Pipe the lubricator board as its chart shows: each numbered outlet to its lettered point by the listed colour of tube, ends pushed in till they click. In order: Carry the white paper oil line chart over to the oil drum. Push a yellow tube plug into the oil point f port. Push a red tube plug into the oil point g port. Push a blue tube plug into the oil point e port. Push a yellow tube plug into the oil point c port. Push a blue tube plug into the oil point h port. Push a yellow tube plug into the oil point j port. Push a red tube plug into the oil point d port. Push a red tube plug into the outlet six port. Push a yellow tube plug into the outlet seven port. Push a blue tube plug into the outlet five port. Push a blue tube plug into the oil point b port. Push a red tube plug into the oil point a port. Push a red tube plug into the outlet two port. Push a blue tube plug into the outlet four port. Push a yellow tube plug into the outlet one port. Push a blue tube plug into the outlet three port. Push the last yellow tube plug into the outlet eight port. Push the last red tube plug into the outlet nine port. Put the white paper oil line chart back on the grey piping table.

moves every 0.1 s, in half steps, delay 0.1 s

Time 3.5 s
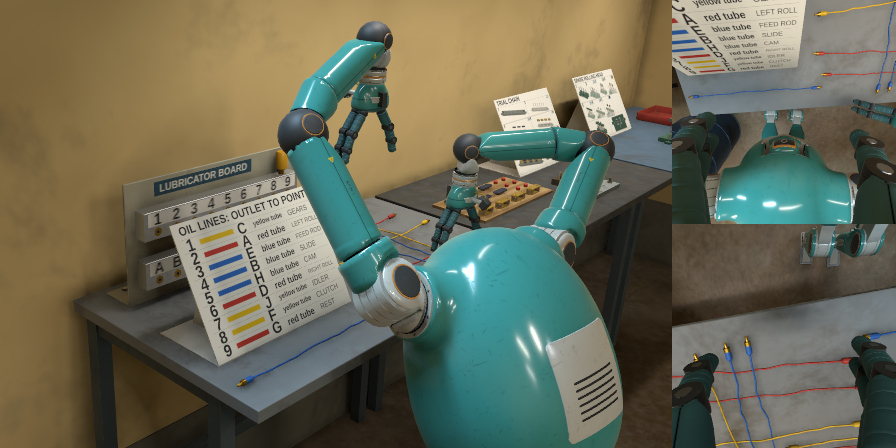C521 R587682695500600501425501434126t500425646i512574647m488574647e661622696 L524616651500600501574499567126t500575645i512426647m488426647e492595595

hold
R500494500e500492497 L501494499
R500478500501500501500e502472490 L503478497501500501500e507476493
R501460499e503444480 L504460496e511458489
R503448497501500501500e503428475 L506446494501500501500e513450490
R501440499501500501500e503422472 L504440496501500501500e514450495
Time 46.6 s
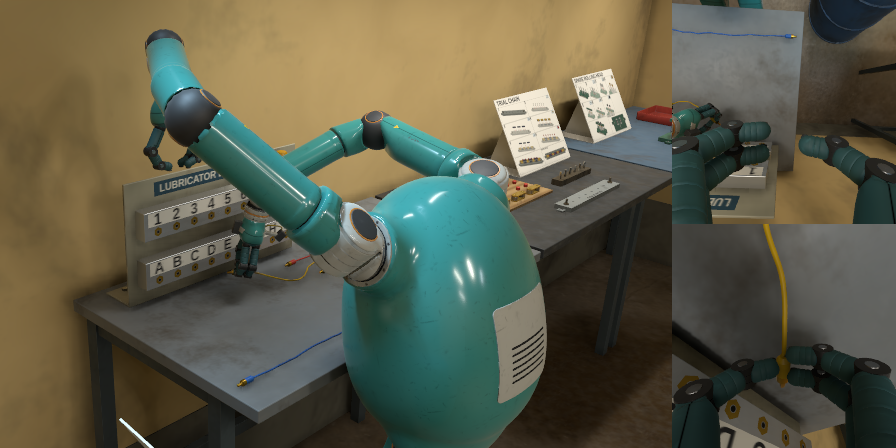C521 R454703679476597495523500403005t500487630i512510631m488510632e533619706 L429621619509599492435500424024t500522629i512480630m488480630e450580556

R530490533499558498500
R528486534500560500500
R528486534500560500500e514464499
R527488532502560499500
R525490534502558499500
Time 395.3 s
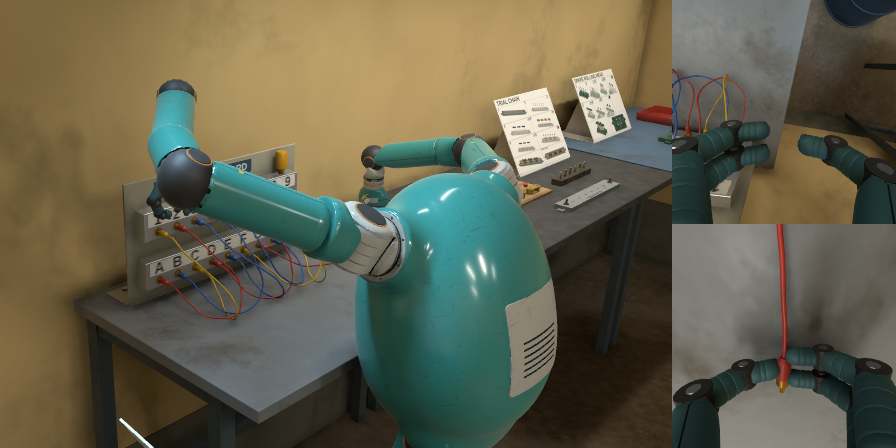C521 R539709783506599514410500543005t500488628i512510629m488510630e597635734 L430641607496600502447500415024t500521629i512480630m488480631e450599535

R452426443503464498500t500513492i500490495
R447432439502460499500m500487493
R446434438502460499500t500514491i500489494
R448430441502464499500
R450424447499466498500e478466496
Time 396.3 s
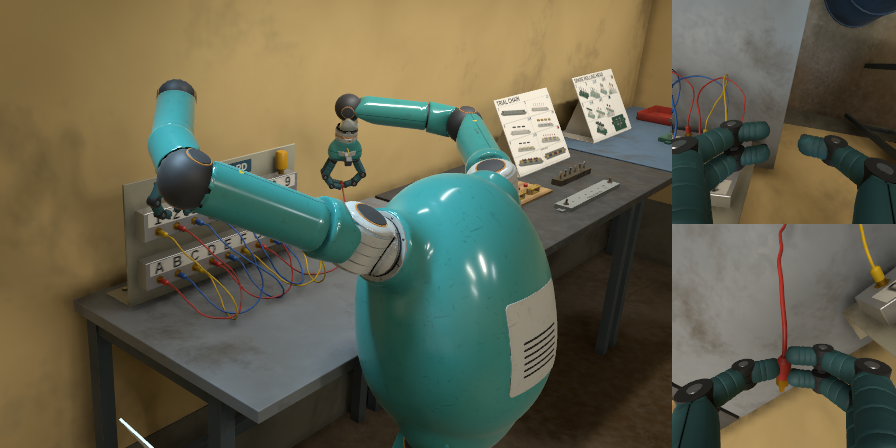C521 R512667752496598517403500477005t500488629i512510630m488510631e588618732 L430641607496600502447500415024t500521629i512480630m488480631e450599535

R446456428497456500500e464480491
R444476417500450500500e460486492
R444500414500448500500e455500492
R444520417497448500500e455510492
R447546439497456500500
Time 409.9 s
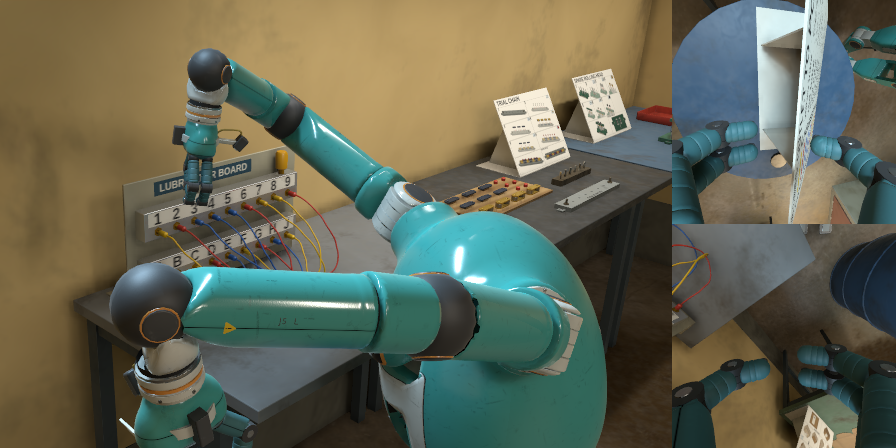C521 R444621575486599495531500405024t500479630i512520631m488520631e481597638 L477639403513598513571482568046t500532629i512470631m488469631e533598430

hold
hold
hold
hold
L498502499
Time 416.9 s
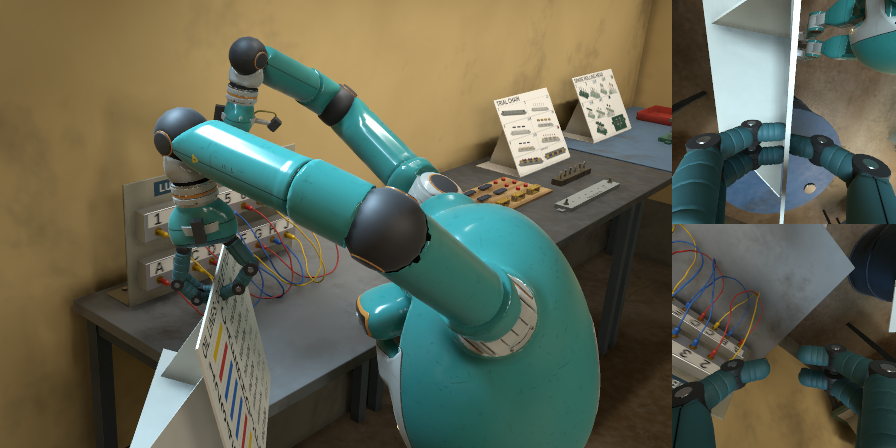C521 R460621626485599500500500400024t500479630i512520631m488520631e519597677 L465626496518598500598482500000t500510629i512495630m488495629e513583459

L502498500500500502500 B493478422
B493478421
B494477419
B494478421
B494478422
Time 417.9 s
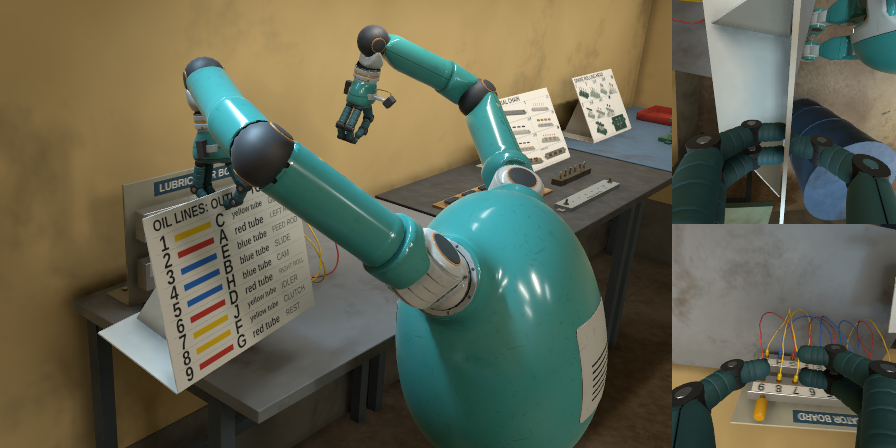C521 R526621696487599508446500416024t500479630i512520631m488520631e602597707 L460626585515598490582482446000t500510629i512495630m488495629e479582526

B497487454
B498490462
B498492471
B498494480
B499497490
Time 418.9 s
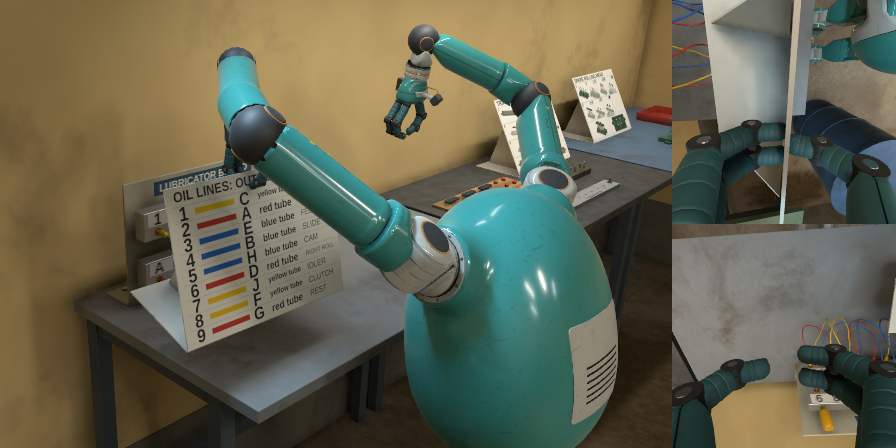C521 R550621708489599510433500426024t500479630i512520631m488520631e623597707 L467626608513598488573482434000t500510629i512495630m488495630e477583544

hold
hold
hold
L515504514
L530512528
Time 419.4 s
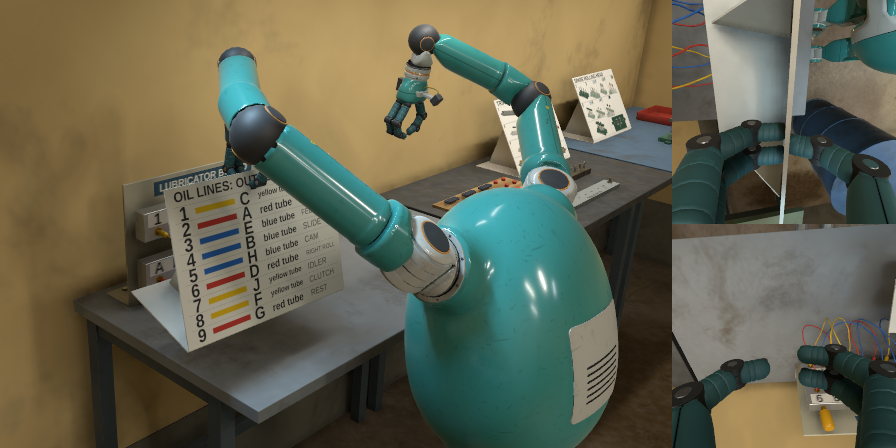C521 R550621708489599510433500426024t500479630i512520631m488520631e623597707 L467626608513598488573482434000t500510629i512495630m488495630e477582545

L540518538
L545520541
L545522541
L545524541e509492533
L545526541
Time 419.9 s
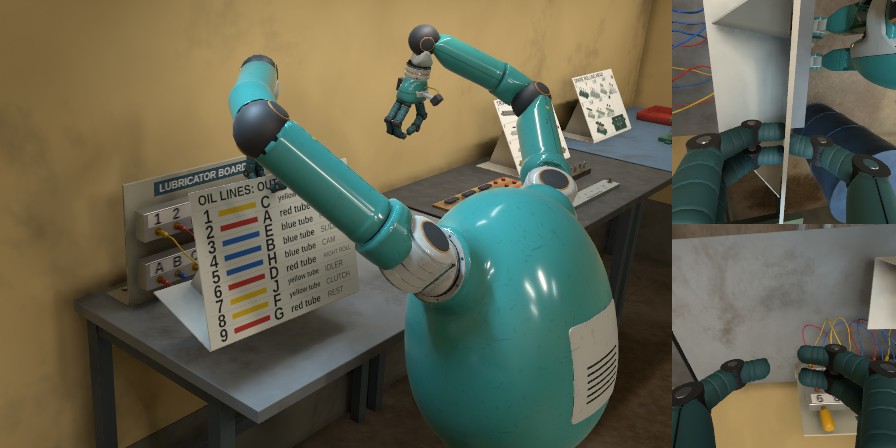C521 R550621708489599510433500426024t500479630i512520631m488520631e623597707 L477631618513598488573482434000t500510629i512495630m488495630e477582552

L544528540500498500500
L539538536
L531544532
L515554521
L498558514e491516511
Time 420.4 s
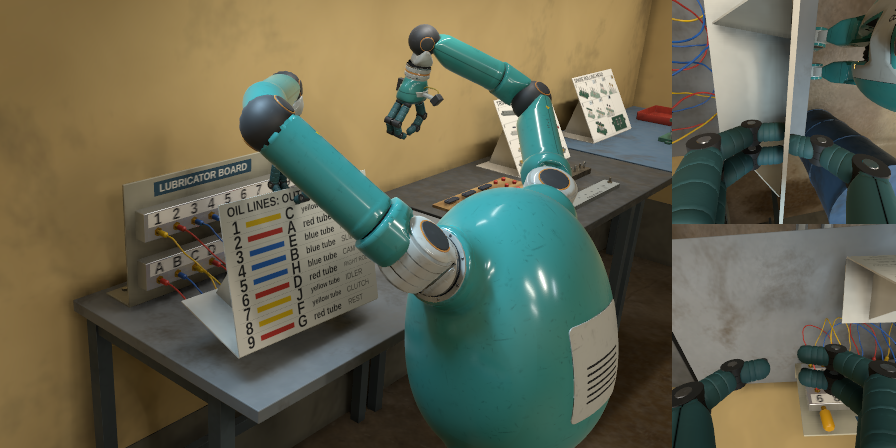C521 R550621708489599510433500426024t500479630i512520631m488520631e623597707 L489642629513598487573482434000t500510629i512495630m488495630e478583563

L482548516502500499500e494514519
L472532523e493518525
L470522527
L473518527
L472516526
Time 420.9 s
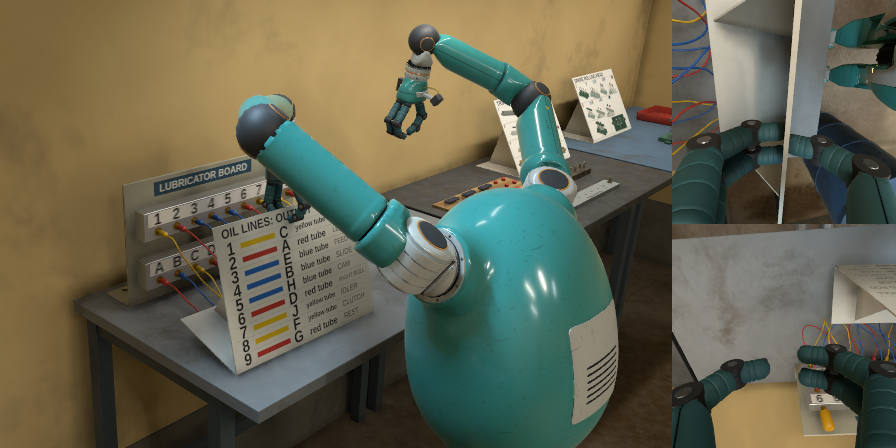C521 R550621708489599510433500426024t500479630i512520631m488520631e623597707 L484652634514598488573482434000t500509629i512495630m488495630e477587567

L470518527
L468516528
L468514528
L468508528
L468506531e508512531
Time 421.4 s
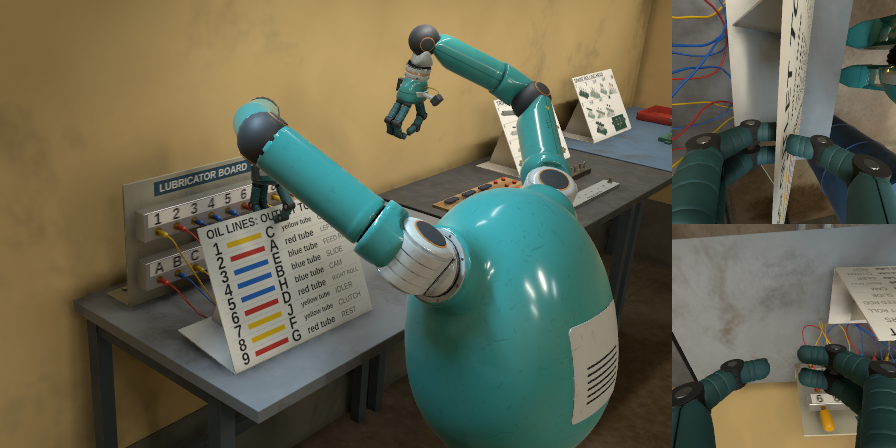C521 R550621708489599510433500426024t500479630i512520631m488520631e623597707 L476656642514598488573481434000t500510629i512494631m488494631e476593575

L468504531e510512535
L468502531
L467500529i500516489m500513492
L468500528
L481500519
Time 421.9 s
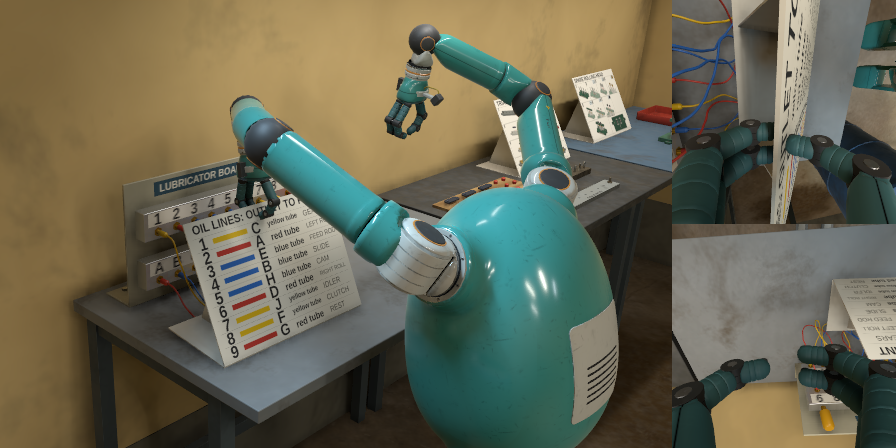C521 R550621708489599510433500426024t500479630i512520631m488520631e623597707 L466657650514598487573481434000t500510629i512494631m488494631e479599587

L493500508
hold
hold
Lt500486489i500512492m500510494
Lt500495496i500505497m500504498
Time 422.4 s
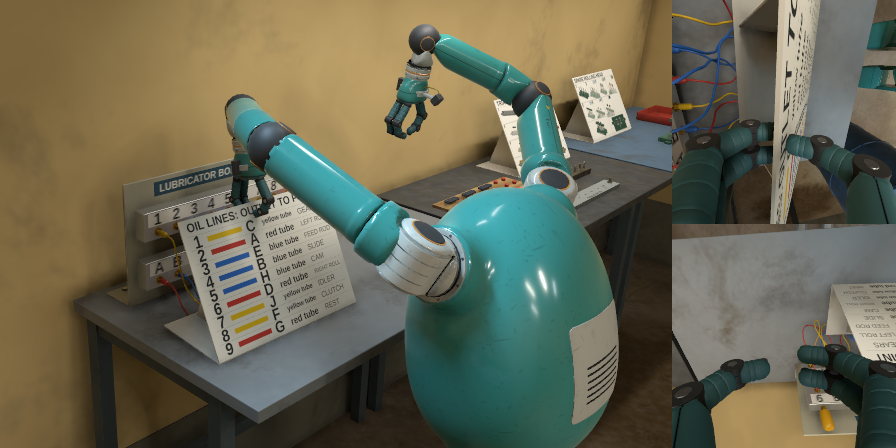C521 R550621708489599510433500426024t500479630i512520631m488520631e623597707 L464657652514598488573482434000t500510629i512494631m488494631e479600588

Lt500501500i500499500m500499500
Lt500502500i500498500m500498500
Lt500503500i500497500m500497500
Lt500504500i500496500m500496500
Lt500512500i500487500m500488500
Lt500513501i500486499m500486499
Lt500508501
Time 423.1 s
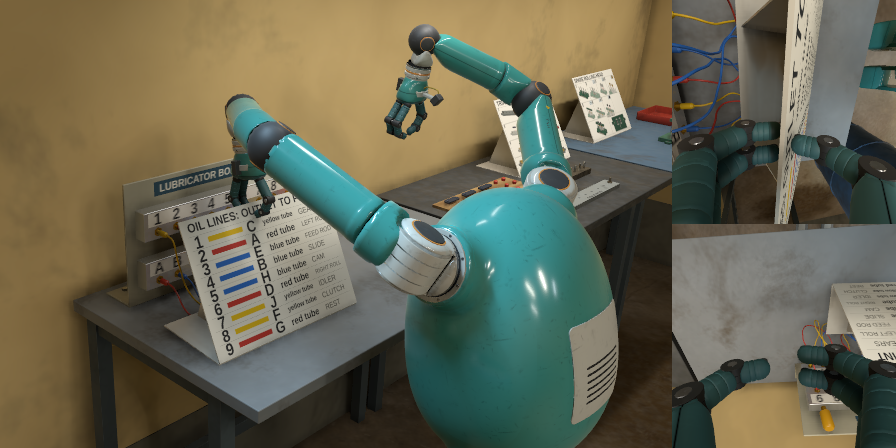C521 R550621708489599510433500426024t500479630i512520631m488520631e623597707 L464657652513598488573482434012t500517629i512488631m488488631e479599588

Lt500502500
Lm500498500
hold
hold
hold
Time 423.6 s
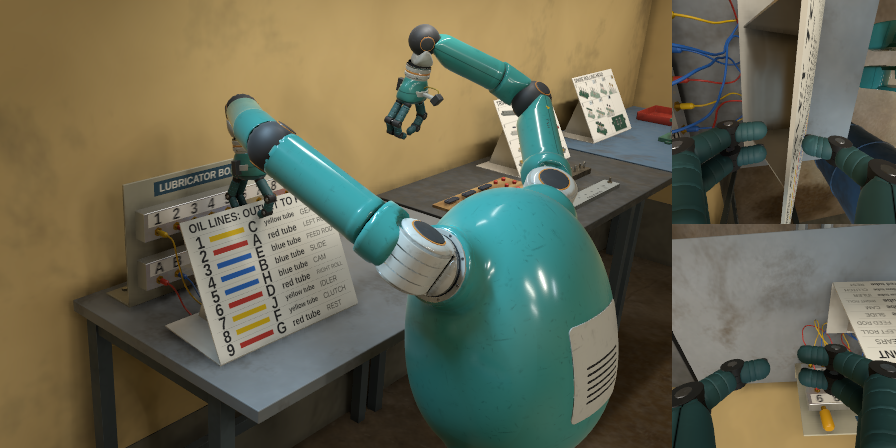C521 R550621708489599510433500426024t500479630i512520631m488520631e623597707 L464657652513598488573482434030t500524630i512477631m488477630e479599588

hold
hold
L493482508t500497500i500503500m500503500
L485466513t500496498i500502499m500502499
L485464513t500498500i500502500m500502500
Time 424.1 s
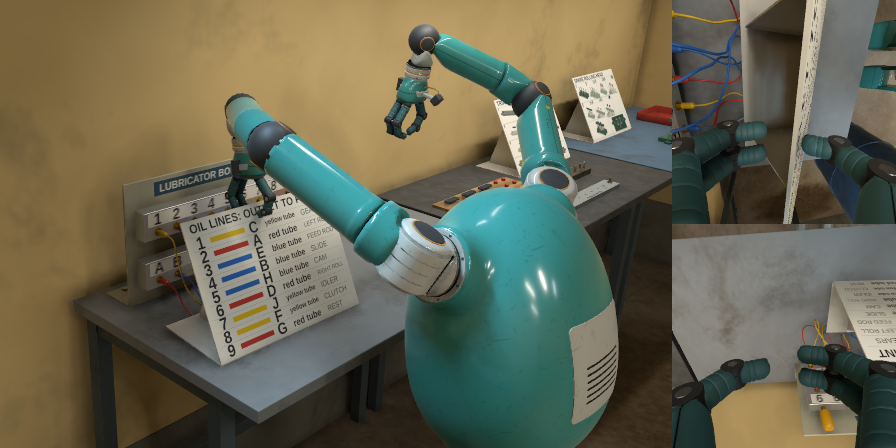C521 R550621708489599510433500426024t500479630i512520631m488520631e623597707 L464655652513598488573482434029t500524630i512478631m488478630e480600589

L490472510t500497498i500502499m500502499
L491474509t500493497i500505498m500505498
L491474509t500491496i500508497m500507497
L490474510t500494498i500506498m500505498
L490472510t500506503i500496502m500497502
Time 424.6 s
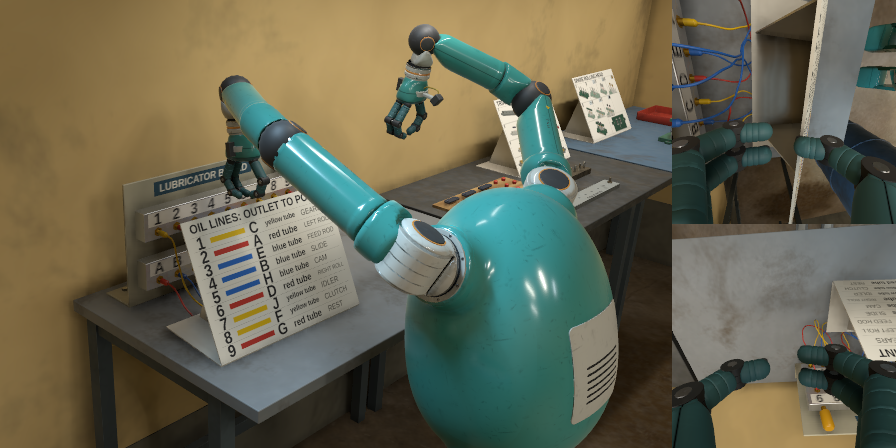C521 R550621708489599510433500426024t500479630i512520631m488520631e623597707 L460646655513598488573482434013t500514626i512485628m488484628e486601597

L490472510i500494503m500495503
L491468504500506500500
L492452486503522500500
L492438469506538501500e489444461
L493448456506540501500
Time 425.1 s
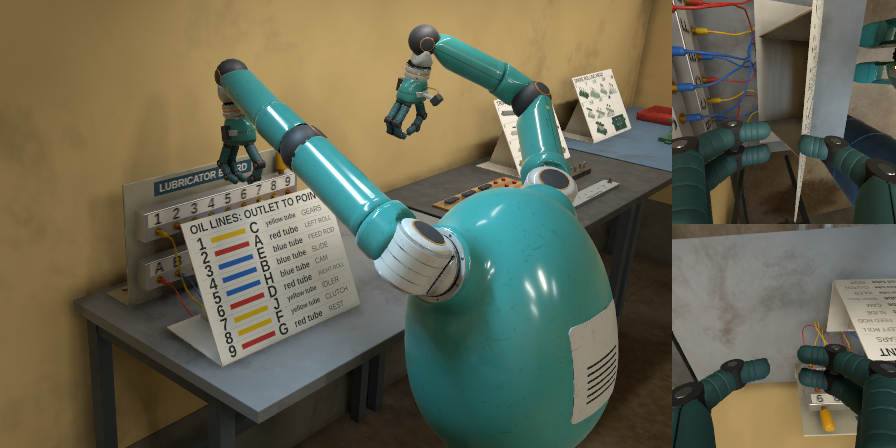C521 R550621708489599510433500426024t500479630i512520631m488520631e623597707 L458635655512599488565483426024t500521629i512480631m488480630e491599602

L500472456504538499500
L502480459506538498500
L502478452506544498500
L502474439508554497500e475460412
L503474433509560496500e480464408
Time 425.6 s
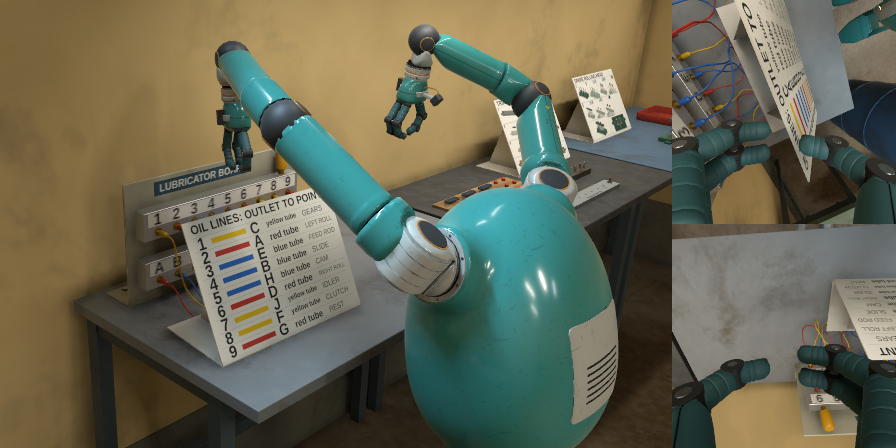C521 R550621708489599510433500426024t500479630i512520631m488520631e623597707 L457628644508599489535487407024t500522629i512480631m488480630e484588585

L504476430508560494500e486470413
L504478430505560494500
L505478432505560494500
L503484433504560492500
L503486433504558492500
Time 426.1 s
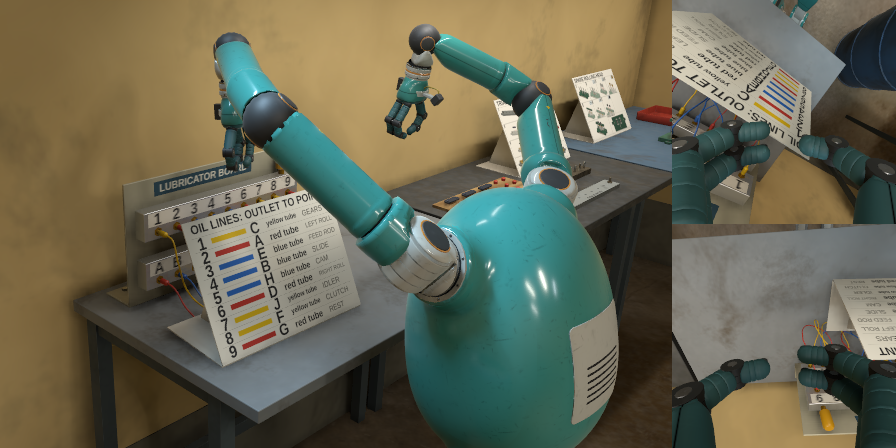C521 R550621708489599510433500426024t500479630i512520631m488520631e623597707 L459622625506600493478494403024t500522629i512480631m488480630e479581561

L503496433504558492500e487508435
L504506435503556490500e491508440
L503508456500538493500
L501502484500516497500
L500500500
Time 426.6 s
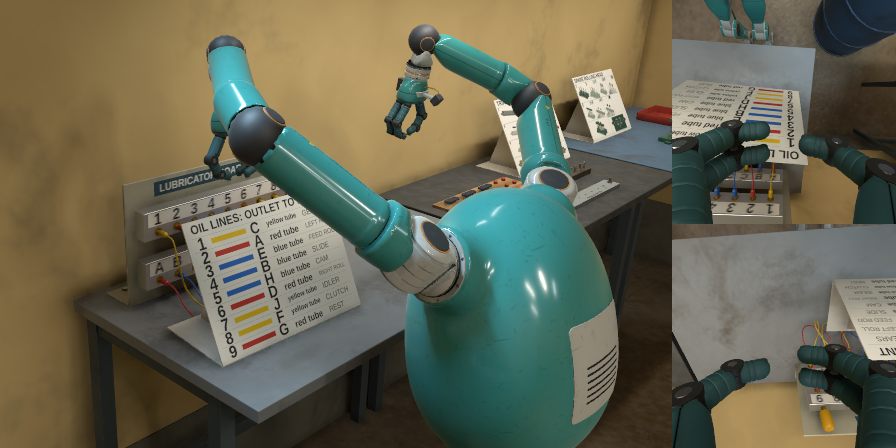C521 R550621708489599510433500426024t500479630i512520631m488520631e623597707 L460621608509599492433500426024t500522629i512480631m488480630e476584545

hold
hold
hold
hold
hold
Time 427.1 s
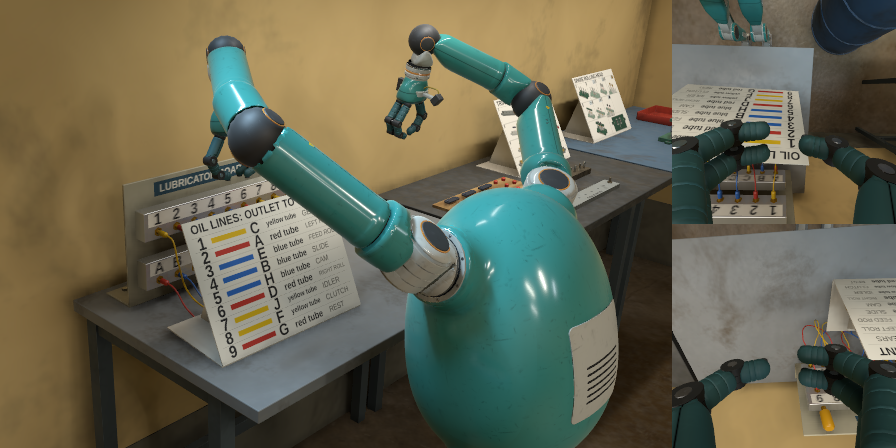C521 R550621708489599510433500426024t500479630i512520631m488520631e623597707 L460621608509599492433500426024t500522629i512480631m488480630e476584545

hold
hold
hold
hold
hold
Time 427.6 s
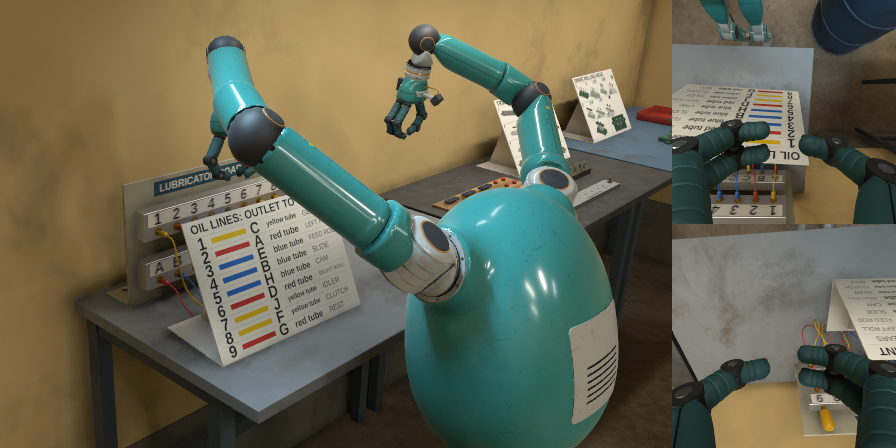C521 R550621708489599510433500426024t500479630i512520631m488520631e623597707 L460621608509599492433500426024t500522629i512480631m488480630e476584545

done
